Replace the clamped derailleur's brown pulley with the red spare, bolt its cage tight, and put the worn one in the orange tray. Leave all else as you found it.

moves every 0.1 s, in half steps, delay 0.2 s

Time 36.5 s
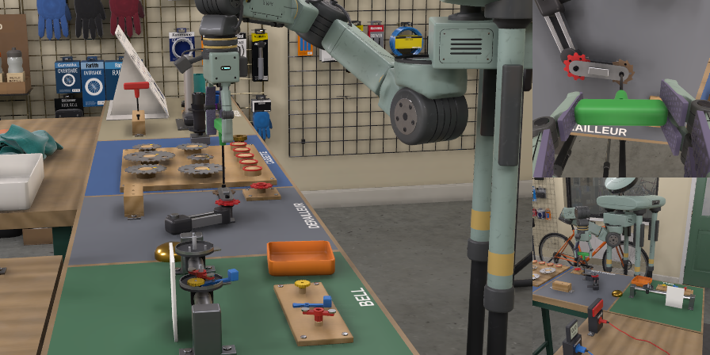C513 R478573658500600500484500599073e528528731

R500498500500626500500e500500500
R500500500500624500500e502496500
R500500500500624500500e498502500
R500502500500622500500e500502502
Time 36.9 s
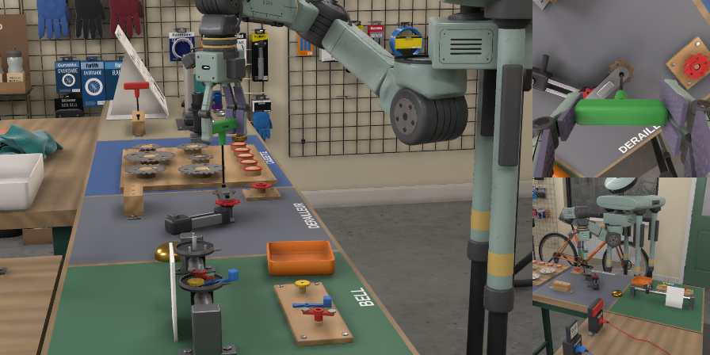C513 R477572658500600500567500574073e529528730

R500506500500596500500
R500510502500570500500
R500508502500536500500e508490499
R500504500498514500500
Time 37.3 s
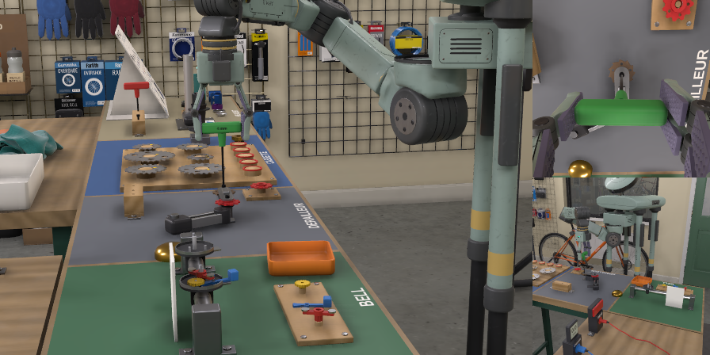C513 R477573658500600500600500506073e529526730

hold
hold
R500502500500452500500
R500502498500404500500
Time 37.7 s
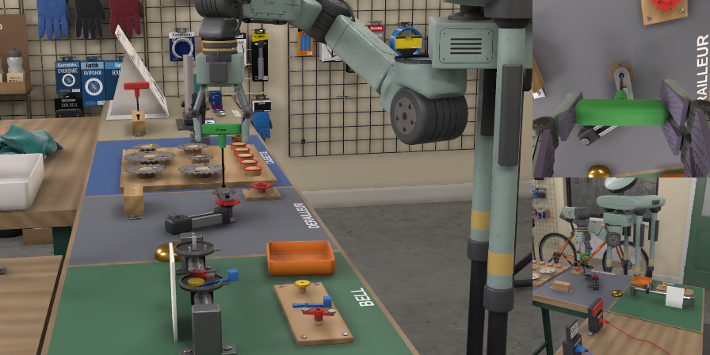C513 R477574658500600500600500494073e531525730

R500502498500382500500e465560507
R500502498500382500500
R500502500500382500500e480536503
R500502500500380500500e488522502
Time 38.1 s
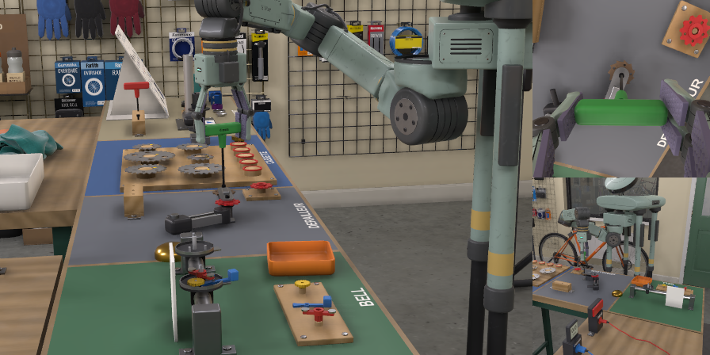C513 R477574658500600500584500555073e526532731

R500502500498382500500e498508502
R500502500500382500500e498504500
R500502500500382500500e500500500
R502502500500380500500e504492499
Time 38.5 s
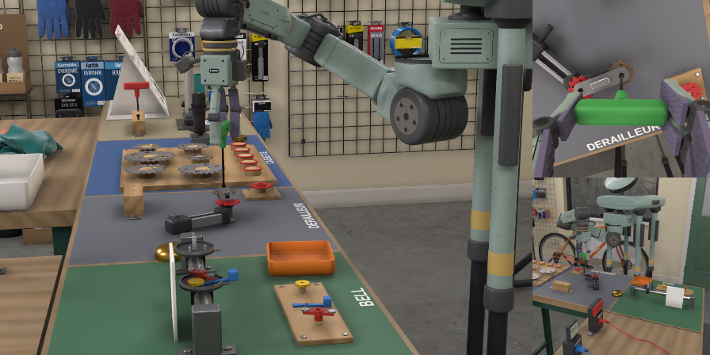C513 R477574658500600500515500599073e523537732

R500502500500384500500e500500500
R500502500500382500500e500500500
R500502500500380500500e500502500
R500502500500382500500e500504502
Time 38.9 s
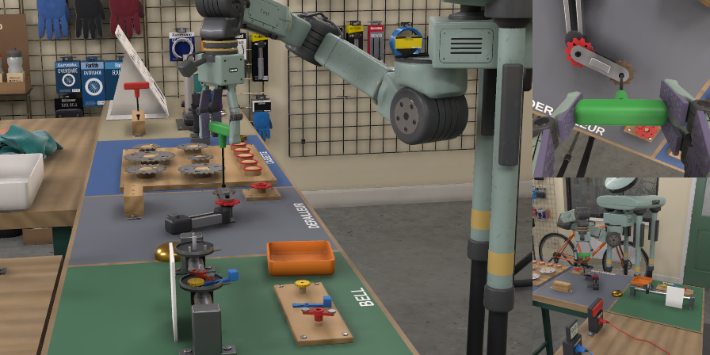C513 R478574658500600500435500576073e524537732

R500502500500384500500e500502500
R500502500500382500500e500500500
R500502502500384500500e502498502
R500502502500382500500e502498502
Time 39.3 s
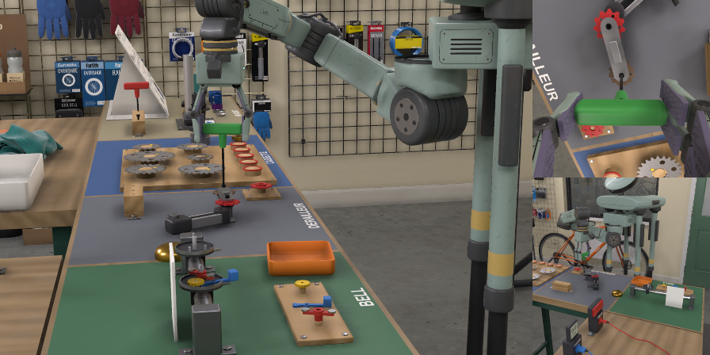C513 R478574658500600500400500501073e523537732

R500502500500384500500e498506500
R500502500500384500500e500500500
R498502500500384500500e502496500
R498502500500382500500e500498500
